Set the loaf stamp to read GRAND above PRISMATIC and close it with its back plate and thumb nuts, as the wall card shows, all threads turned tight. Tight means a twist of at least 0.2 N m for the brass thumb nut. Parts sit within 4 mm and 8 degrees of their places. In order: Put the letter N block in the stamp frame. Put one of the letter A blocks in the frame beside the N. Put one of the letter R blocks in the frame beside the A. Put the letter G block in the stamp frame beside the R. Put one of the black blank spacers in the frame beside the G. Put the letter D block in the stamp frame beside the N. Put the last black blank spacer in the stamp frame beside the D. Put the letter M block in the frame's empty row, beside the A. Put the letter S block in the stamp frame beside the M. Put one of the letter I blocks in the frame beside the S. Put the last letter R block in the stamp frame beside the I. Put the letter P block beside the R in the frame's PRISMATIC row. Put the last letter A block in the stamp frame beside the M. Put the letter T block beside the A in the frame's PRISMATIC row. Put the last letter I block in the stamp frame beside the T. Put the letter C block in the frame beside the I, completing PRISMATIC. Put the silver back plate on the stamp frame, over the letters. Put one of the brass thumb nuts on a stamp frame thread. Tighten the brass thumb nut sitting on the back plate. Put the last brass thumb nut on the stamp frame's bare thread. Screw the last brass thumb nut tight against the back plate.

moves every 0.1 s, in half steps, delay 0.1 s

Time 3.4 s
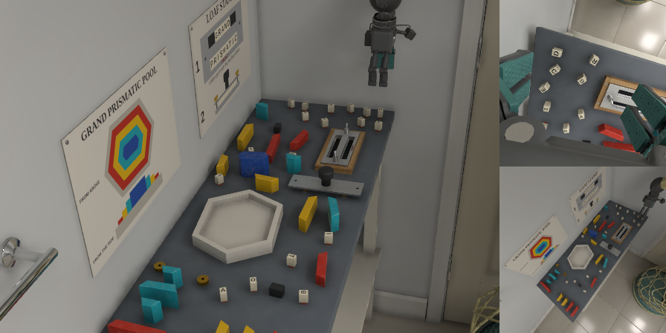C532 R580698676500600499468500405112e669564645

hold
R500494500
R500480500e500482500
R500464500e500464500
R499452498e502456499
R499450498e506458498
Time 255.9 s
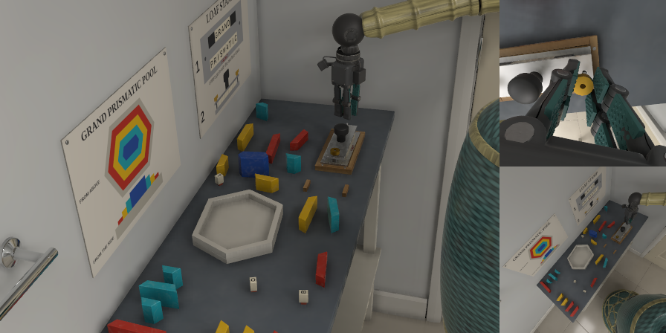C532 R554715660500600499568501574020e672633652

R502506499
hold
hold
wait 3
R497498497
hold
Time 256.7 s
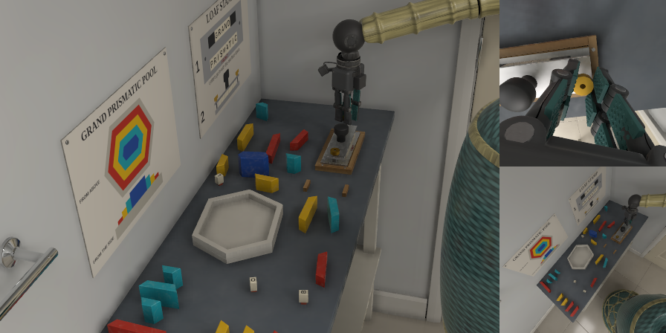C532 R555718660500600499568501574020e672634652

hold
hold
R500502500
R502506499
R502508499
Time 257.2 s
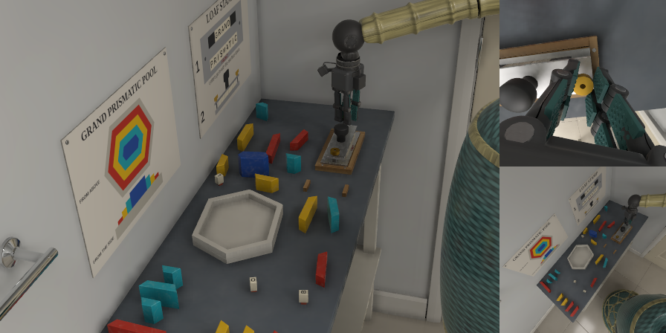C532 R555718660500600499568501574020e672633652

R502508499
R499508498
R499510498
R499512498
R499500498
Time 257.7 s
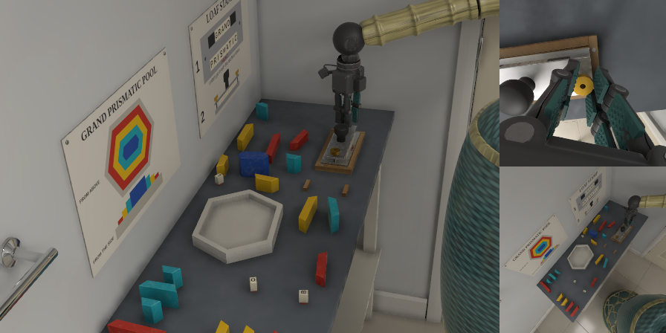C532 R555720660500600500568500573020e672634652

hold
hold
hold
R499498498
hold
hold
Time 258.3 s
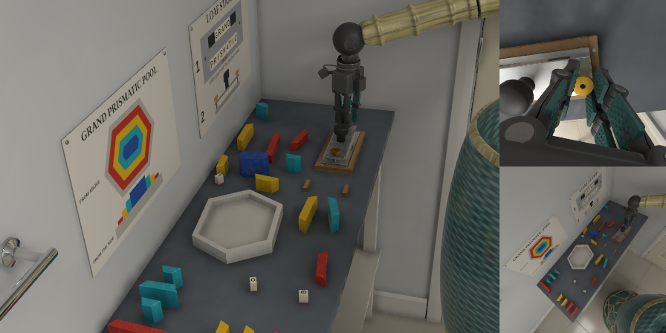C532 R555720660500600499568501574020e672634652

R499500498
R499504498
R499506498
R499504498
R499504498
R499504498
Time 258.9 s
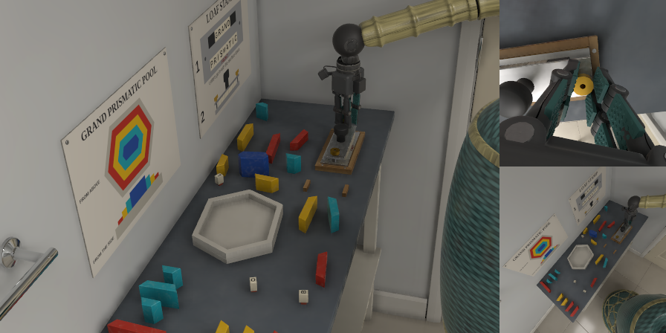C532 R555721660500600499568501574020e672634652

R499504498
R500504497
R500504497
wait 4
R500504500
hold
hold
hold
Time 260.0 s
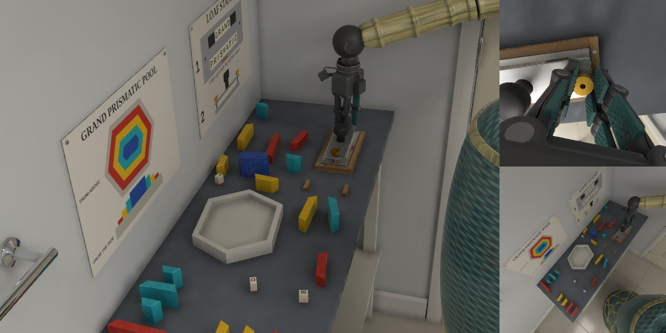C532 R555721660500600499568501574020e671634653

hold
R502504499
R500504497
R499504498
R497504500
R498504501
hold
R501504502
hold
R503504503
R504504502
R504504499
R503504497
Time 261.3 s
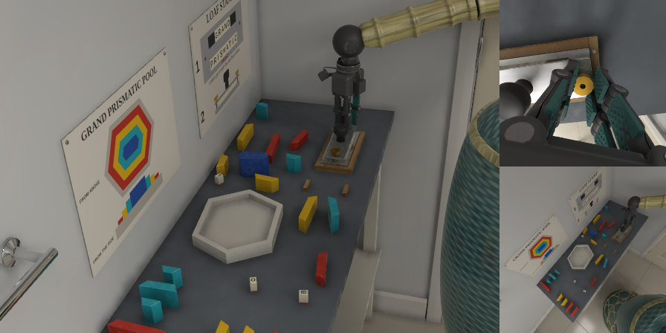C532 R555721660499600499568501574020e672634652

R502506496
R500504494
hold
R498504494
R496504495
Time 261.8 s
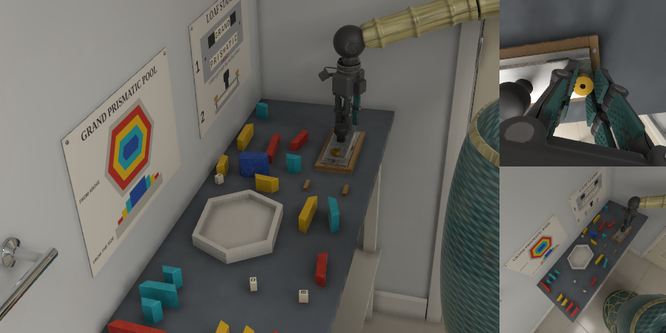C532 R555721660499600500568501573020e672634652

R493504495
hold
R495504497
R494504500
R496504501
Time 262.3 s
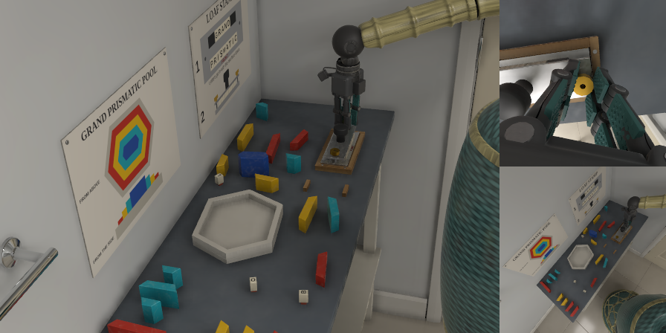C532 R555721660500600500568500573020e671634652

R498502501
R501504502
R501504502
R503504500500502500500
R503504500
R504504499
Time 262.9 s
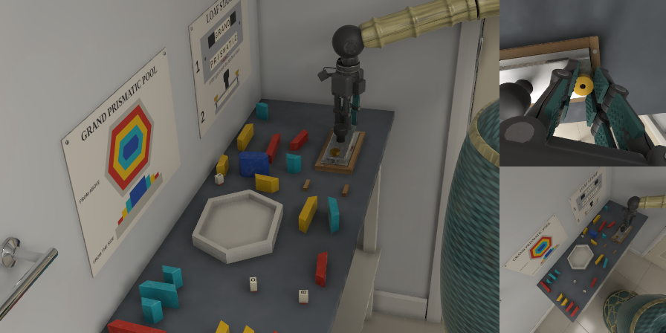C532 R555721660500600499568501573020e671634652

hold
R502504499
R498504501
R500504503
R501504504
hold
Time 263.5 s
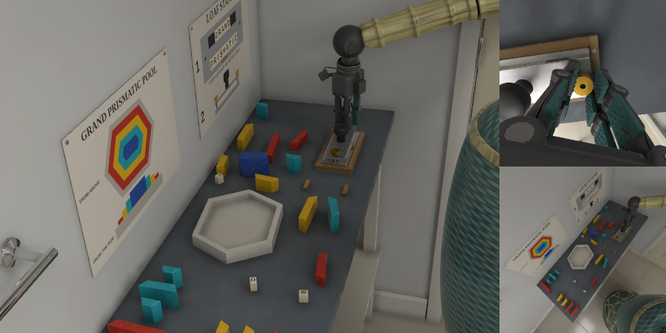C532 R555721660500600499568501573020e671634652

R502504506
hold
R502504506
R504504505
R505504503
R500500500500500500500
hold
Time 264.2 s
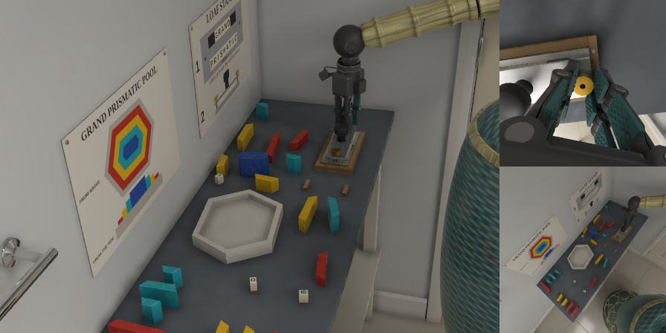C532 R555721660499600499568501573020e672634652

hold
hold
hold
R500502500500524500500
R500502500500550500500
R500502500500574500500e496492498
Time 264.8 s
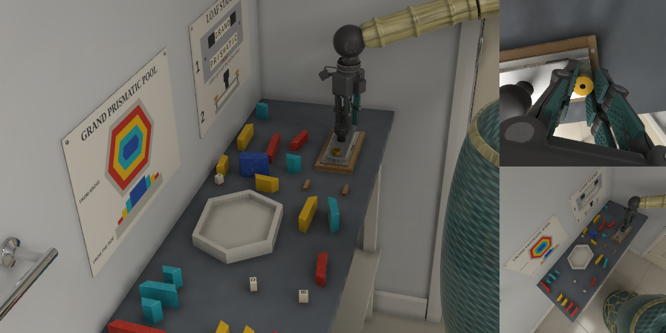C532 R555721660500600499573501568020e672633652

R500502500500594500500
R500502500500604500500e493484495
R500502500500606500500e495488497
R500502500500606500500
R500502500500606500500e493484495
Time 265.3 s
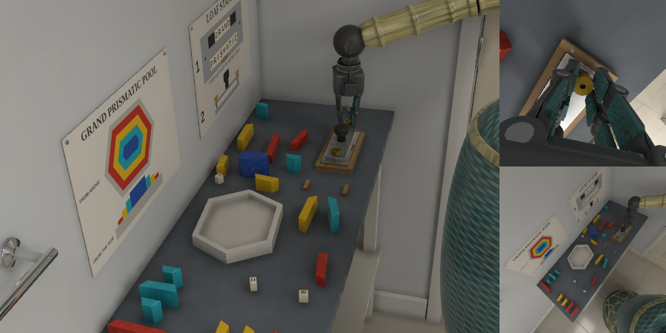C532 R555721660499600499599500489020e671630651

R500502500499604498500
R500502500499604498500e492482494
R500502500500606500500
R500502500500606500500e492480494
R500502500500604500500
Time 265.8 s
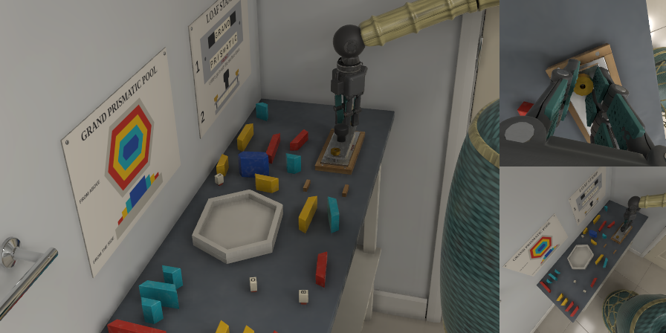C532 R555721660499600499545499411020e669624649

R500502500500604500500e491478492
R500502500499604498500e478458484
R500502500499604498500e469442477
R500502500502604499500
R500502500502604499500e476460481
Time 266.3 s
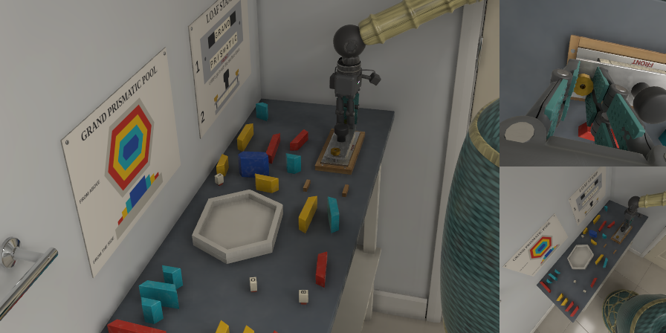C532 R555722660499600499450499413020e664614646

R500502500499596498500
R500502500499570498500
R500502500502546499500e488484492
R500502500502538499500
R500502500500536500500
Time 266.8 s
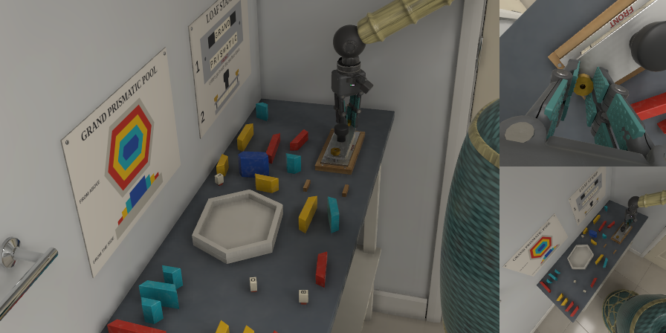C532 R555722660499600499404499471020e660606642

R500502500500534500500
R500502500500542500500e488486492
R500502500500570500500e480476486
R500502500499596498500
R500502500499606498500e461456470
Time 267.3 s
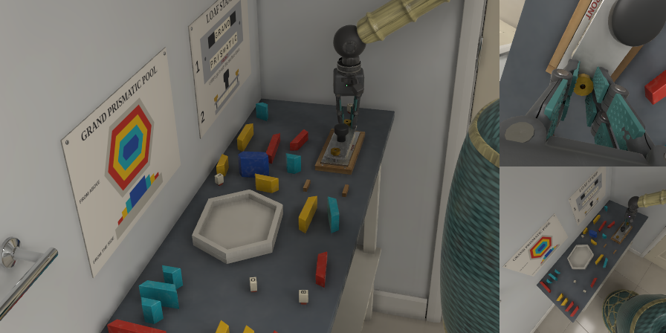C532 R555722660499600499401499516020e656601639

R500502500502602499500e461458470
R500500500502576499500
R500500500500550497500
R500500500502538499500e481484487
R500500500500536500500
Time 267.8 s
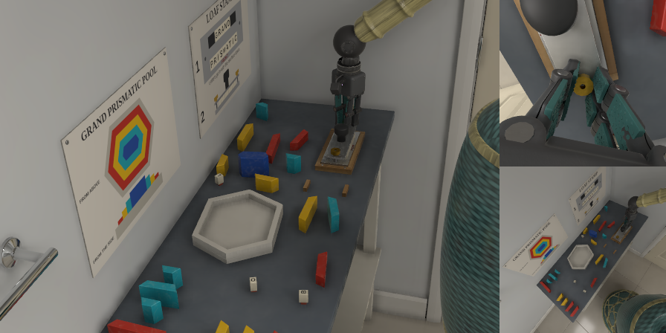C532 R555722660500600499442500581020e647591632

R501500502500536500500
R500500500502538499500
R500500500502544499500
R500500500500544500500e477482483
R500500500500528500500
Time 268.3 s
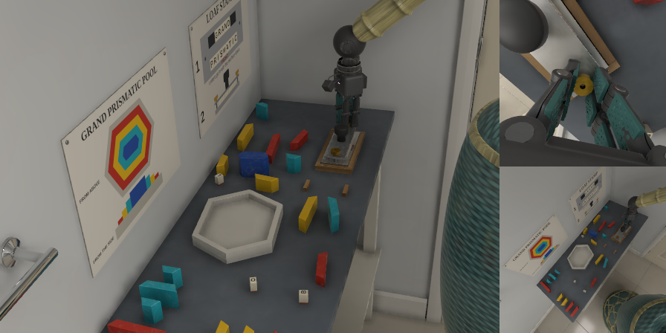C532 R555722660499600499476501597020e642586628

hold
hold
R500500500502500499512
hold
hold
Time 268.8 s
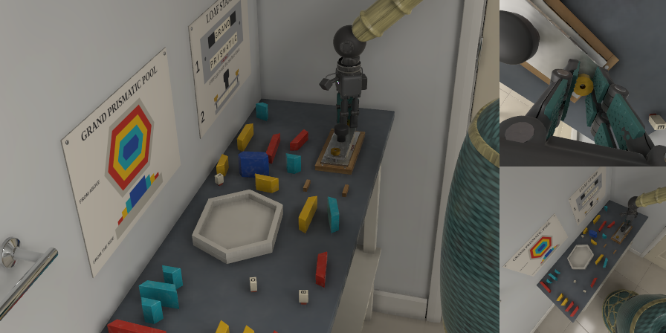C532 R555722660499600499488501599020e640585626

R500500500
R500500500500494500500
R499500498500472500500e517516514
R499498498500446500500
R500500500500418500500e540536534
